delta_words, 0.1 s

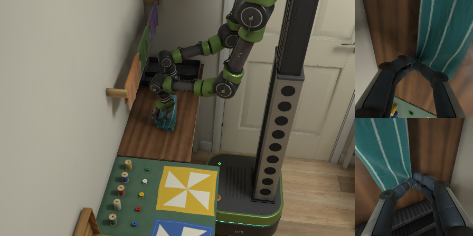R -71 1461 1784, -35 94 5, -93 -35 12, 0, tips 0 -5 147, 12 6 147, -12 5 148. L -97 1461 1580, -34 94 4, 93 35 -12, 0, tips 0 4 146, 12 -5 147, -12 -5 148. Base. Camera 1506, 0 68 74, 100 0 0

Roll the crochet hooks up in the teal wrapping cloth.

R left 1 down 6 tipaway 0t500516492i500487494m500486493 L left 2 down 6 tipaway 0 open 1t500484492i500511495m500514493 B500500500
